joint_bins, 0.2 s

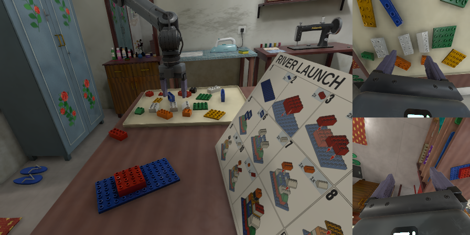R joints -22 4 -15 119 -15 -97 31, 280 -146 213, 0 0 -100, 0 100 0, 94. L joints -46 8 28 102 -44 -54 -21, 86 411 80, 0 0 -100, 68 73 0, 75. Torso joints 662. Base. Camera 809 172 351, -85 28 -45, 35 93 -9

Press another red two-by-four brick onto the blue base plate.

128 128 128 128 128 128 128 255 114 136 138 118 123 151 109 204 128 128 128 128
